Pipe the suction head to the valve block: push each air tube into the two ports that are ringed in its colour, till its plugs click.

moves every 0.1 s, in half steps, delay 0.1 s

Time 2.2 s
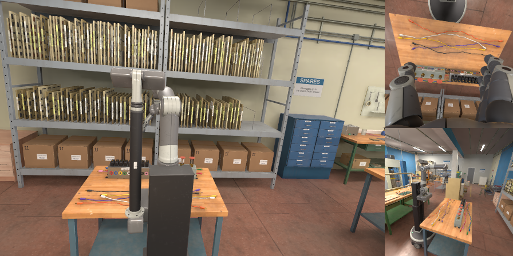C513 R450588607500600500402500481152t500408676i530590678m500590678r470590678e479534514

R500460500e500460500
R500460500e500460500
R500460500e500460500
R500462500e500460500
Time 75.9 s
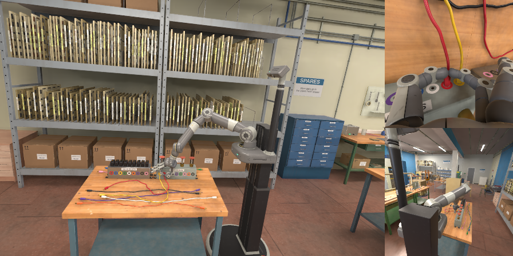C513 R460711674463593494408462488000t500487659i530614665m500508662r470613666e545579719

Ri500497502m500488493r500498501
Rm500488492
R500500498t500505496i500503498m500493494r500503499
R500500502t500498498i500509493m500503497r500509494
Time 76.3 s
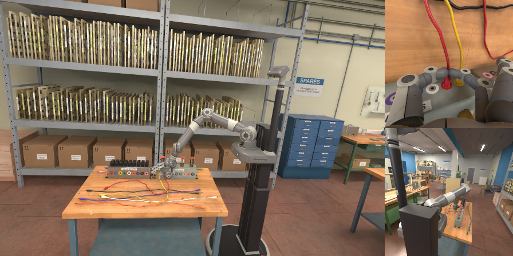C513 R460711674463593494408462487000t500487659i530611667m500508662r470611667e545579719

R500498504t500493498i500512490m500509498r500512491
R502496504t500492499i500510492m500510499r500507494
R510482494t500494500m500508501r500505496
R518464484500502500500r500504496e510468498
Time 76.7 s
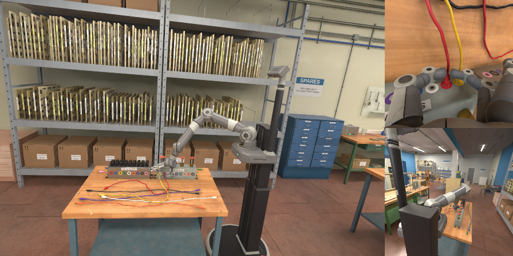C513 R460711674463593493408462487010t500482657i530622659m500515659r470621660e545579719

R529456475502504498500r500503497e512456492
R539460471502508498500
R553474467500516496500
R569488466500526492500
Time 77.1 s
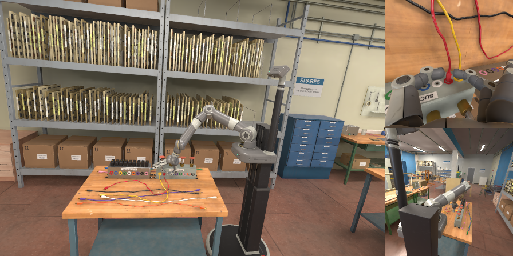C513 R466702669463593495408463490016t500479657i530625657m500519660r470624657e547570717

R579496460502532492500
R583498458502534492500e497464446
R587498456502534490500e499470452
R587498458500536490500
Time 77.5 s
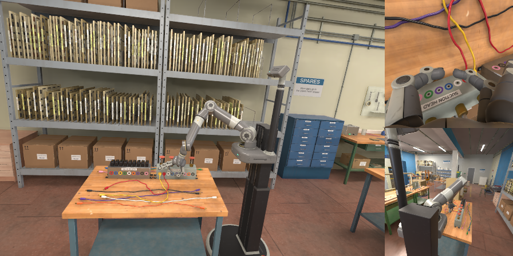C513 R482700661467594503406467511016t500479658i530625657m500519660r470625657e548560706

R587498460500536490500
R587498458500534490500
R587498456498534490500
R585498458498536490500e501484460
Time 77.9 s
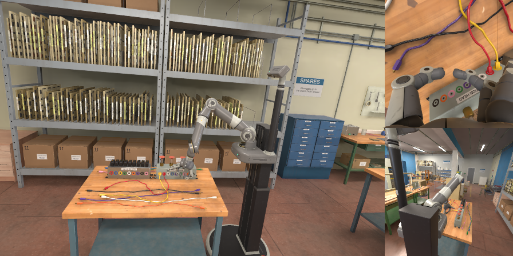C513 R502700652475596511411473536016t500479658i530625657m500519660r470625657e548553695

R585498460498536490500
R585498460496534490500
R587498458496534490500
R587498458496536492500
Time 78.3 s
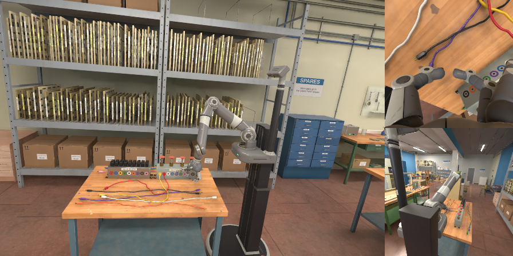C513 R521699643485598514422480560016t500479658i530625657m500519660r470625657e549549686

R585498458496536492500
R587498460494534492500e505492470
R585496460494534492500
R585496460494534492500
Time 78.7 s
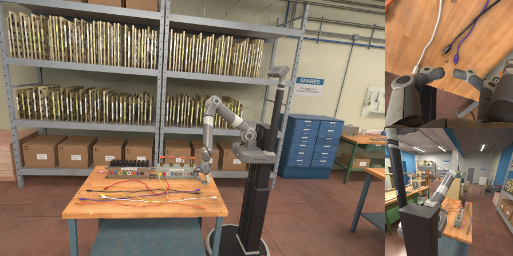C513 R540699634494599513441486579016t500479658i530625657m500519660r470625657e551546677

R585498460492534494500
R581498464492532494500
R563498473494524496500
R542498481496516498500
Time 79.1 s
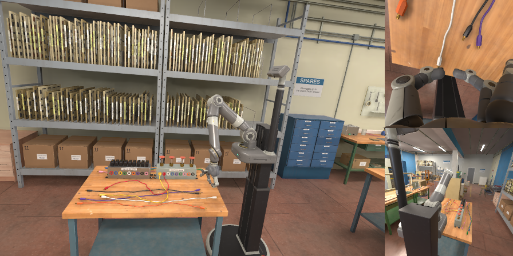C513 R559698625501600509463492593016t500479658i530625657m500519660r470625657e553543668

R522500490498508498500
hold
hold
hold
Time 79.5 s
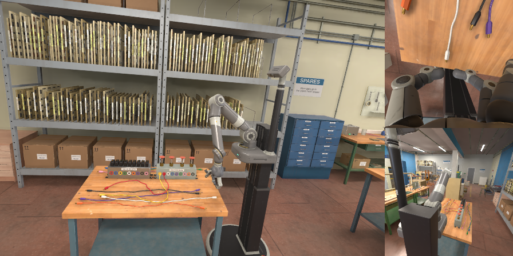C513 R565698623503600507470494595016t500479658i530625657m500519660r470625657e555542665

R492522498
R482548496498502498500e466546493
R472572495e454566489
R466584499e454574481
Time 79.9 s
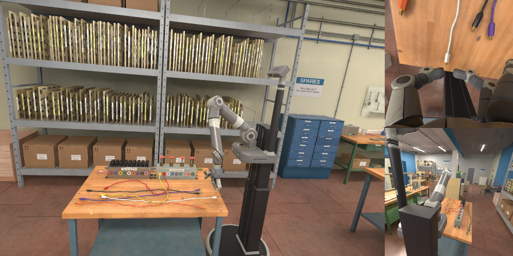C513 R563703622504600507470495595016t500479658i530625657m500519660r470625657e551547664

R478578498e462568477
R492562498
R498546500
R500530500
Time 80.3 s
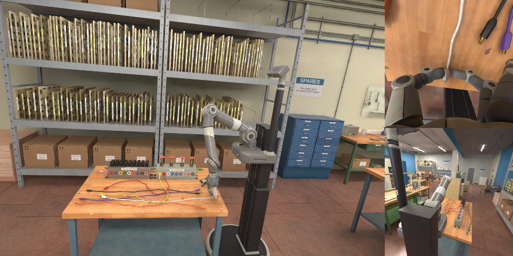C513 R558720622505600506471495596016t500479658i530625657m500519660r470625657e543562660

R500514500
hold
hold
Rt500505500m500496500
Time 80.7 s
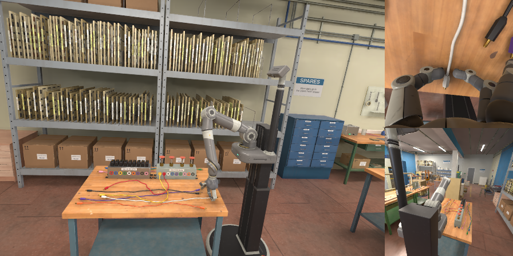C513 R558724622504600506471495596016t500479658i530625657m500519660r470625657e541566658

R500500500m500495500
Rt500505500m500495500
Rt500504500m500495500
Rt500503500m500495500
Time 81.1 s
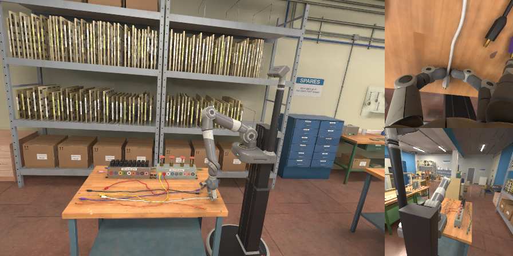C513 R558724622504600506471495596008t500483658i530625657m500515660r470625657e541566658

Rt500503500m500495500
Rt500504500m500495500
Rt500504500m500495500
Rt500505500m500494500
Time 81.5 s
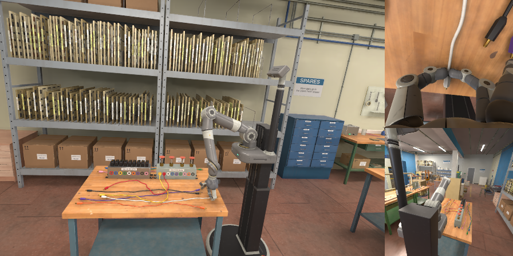C513 R558724622504600506471495596000t500486658i530625657m500510661r470625657e541566658

Rt500501499m500497498
Rt500507495i500497503m500488492r500496503
Rt500512491i500493506m500480486r500493506
Rt500516489i500493506m500475482r500492506
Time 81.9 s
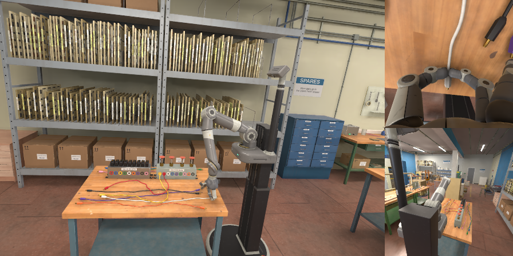C513 R558724622504600506471495596000t500487659i530624657m500509662r470624658e541566658

R500502500i500492506r500492506
Ri500492506r500492506
Ri500492506r500492505
R500496500i500492505r500492505
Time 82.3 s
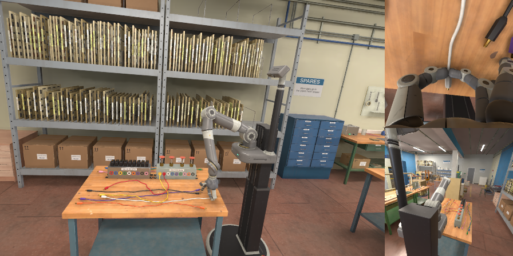C513 R558724622504600506471495596000t500487659i530615665m500509661r470614665e541566658

R500478500i500492505r500492505
R500460500i500492505r500492505
R500456502i500492505r500492504
R500462502r500491504
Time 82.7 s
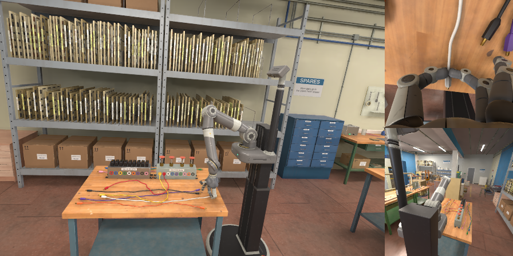C513 R558720622504600506471495596000t500487659i530606671m500509661r470604671e543562659

R500478500r500493503
R500492500i500499500
hold
R500500500i500499500r500499501
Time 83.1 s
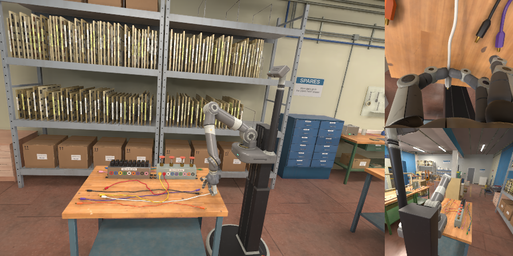C513 R558714622504600506471495596000t500487659i530600675m500509661r470595675e545557661

R500496500i500497501
R494474498500496500500
R484450496500492500500i500496501
R466438491504480502500e515468536
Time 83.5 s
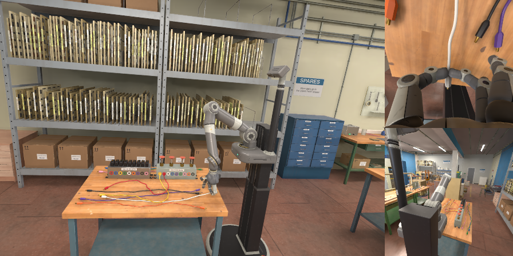C513 R558712622504600506470495595000t500487659i530597675m500509661r470595676e546555662

R446436487508470502500
R436438483508464502500
R434440483508462504500
R436442483508464506500
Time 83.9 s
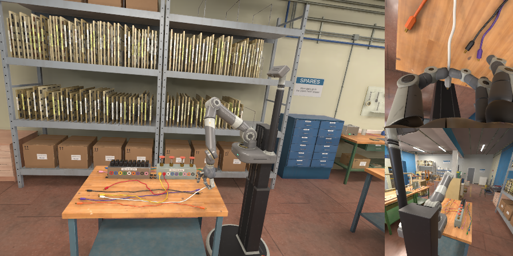C513 R547698619500599511451491587000t500487659i530594676m500509661r470594676e549549669

R436444483506464506500
R434448489506464506500
R432454493506464506500
R430464500506464506500
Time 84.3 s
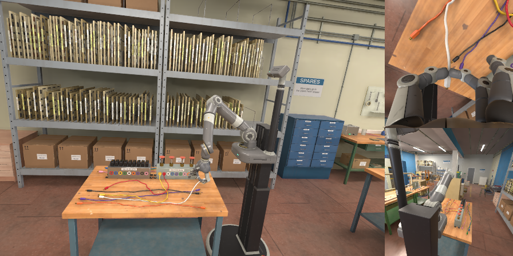C513 R533685616492599515430484569000t500487659i530594676m500509661r470594676e552545672

R428476508506464508500
R426488518504464508500
R421500530504464508500e485520540
R417516542502464510500
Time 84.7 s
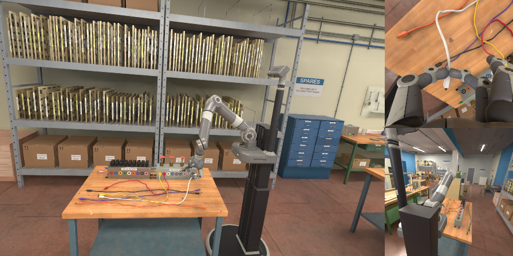C513 R517680617483597515414478546000t500487659i530594676m500509661r470594676e551546677

R417532550502466510500
R421542556502468508500
R425548560500470508500
R427552562500472508500
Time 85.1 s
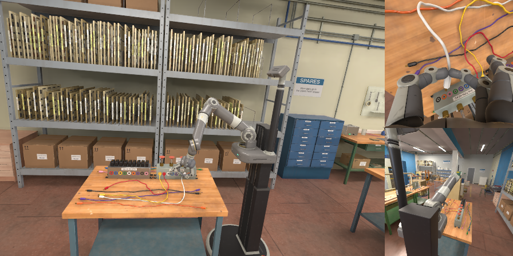C513 R498685628474596512406472521000t500487659i530594676m500509661r470594676e547553687

R427552564500472508500e485554562
R431554565498474508500e489556566
R433554569498474508500e493556564
R442552575498478508500e499552562
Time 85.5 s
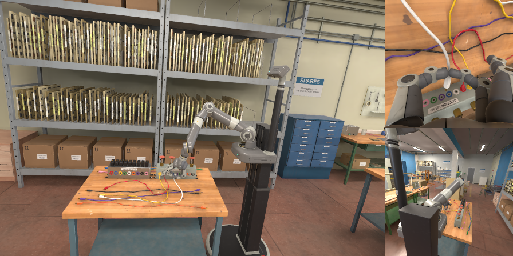C513 R482697642468595505405468501000t500487659i530594676m500509661r470594676e543565700

R454550579498482506500e505548562
R470544575498488504500e509538556
R482536570498492504500e509528544
R489528558500494504500e509522536
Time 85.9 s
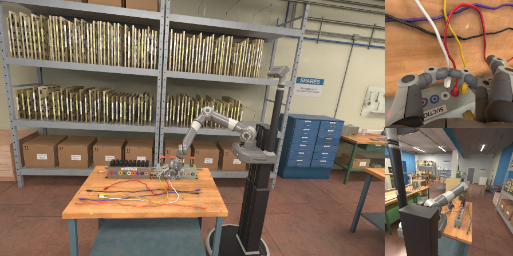C513 R472708658464593500407464488000t500487659i530594676m500509661r470594676e544576713

R495522544e509518530
R497512524e506508516
R500502508
R500500500
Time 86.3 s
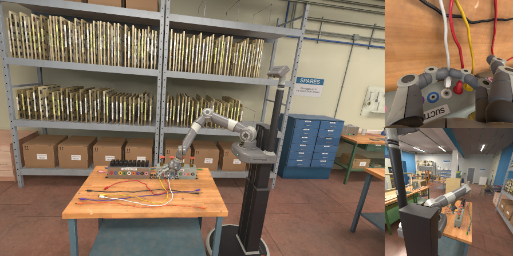C513 R470713668463593498408463485000t500487659i530594676m500509661r470594676e545579719

hold
hold
R500498508500502500500
R500496514500506500500
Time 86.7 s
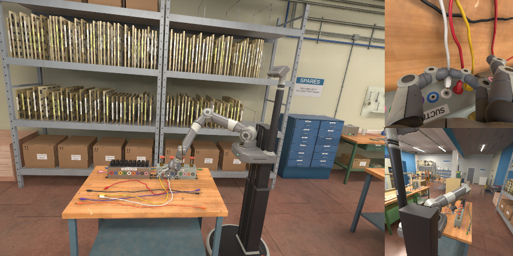C513 R470713668463593499408463485000t500487659i530594676m500509661r470594676e545579719

R500498514
R500500512
R500500510
R500498508
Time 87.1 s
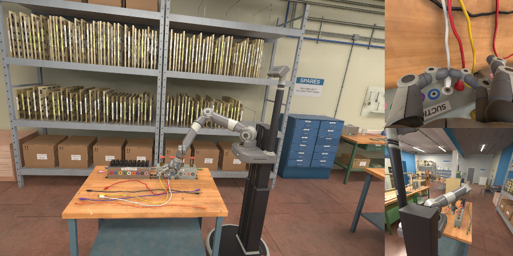C513 R470712671463593500408463488000t500487659i530594676m500509661r470594676e546579720

R500498508
R498500508
R498500506
hold
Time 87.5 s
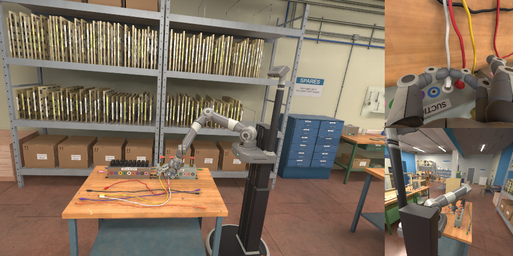C513 R470712673463593500408463488000t500487659i530594676m500509661r470594676e546578721

hold
R498498510498498500500
R498498518496498500500
R497500524
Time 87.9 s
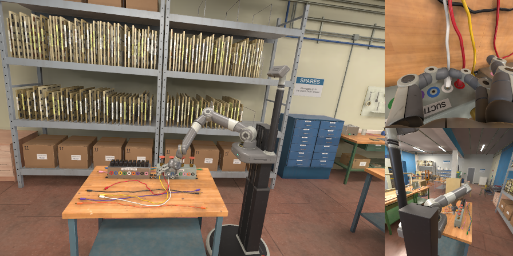C513 R469712673463593499408463487000t500487659i530594676m500509661r470594676e547578722

R497500526498500500500
R495500528t500514491i500501500m500477485r500501500
R495500534t500512493i500503499m500481488r500503499e510504518
R495500540t500510494i500506498m500484490r500505497
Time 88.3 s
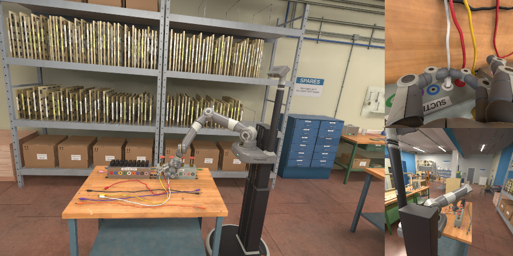C513 R469712675463593496408463487000t500487659i530595676m500509661r470595676e548578724

R495500536t500508495i500508496m500487492r500507496
R493500538i500508496m500486492r500508495
Rt500509494i500506496m500485491r500507496
R495500526i500504498r500505497
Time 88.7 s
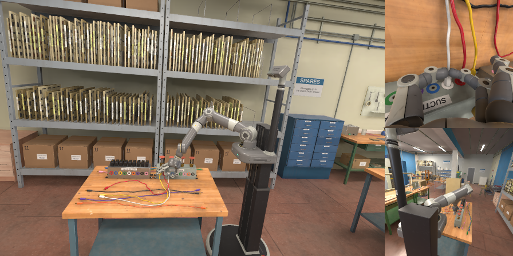C513 R469712676463593496408463487000t500487659i530603672m500509662r470601673e549579725

R498500514t500510494m500484490r500503499
R498500504m500483489r500501500
R500500498t500511493i500499501
R500498496t500509494m500485491
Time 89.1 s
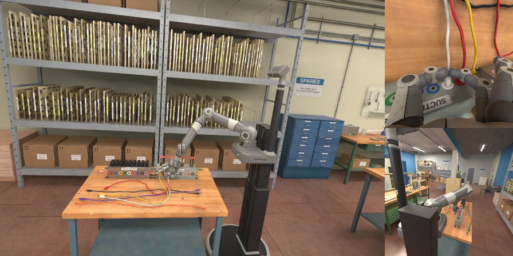C513 R469712676463593497408463487000t500487659i530607670m500509662r470607670e548579724

R500498494t500508495i500500499m500487492r500501500
Ri500501499m500486492r500501499
R500500496t500509494i500500499m500485491
Rt500508495i500496502m500486492r500496502
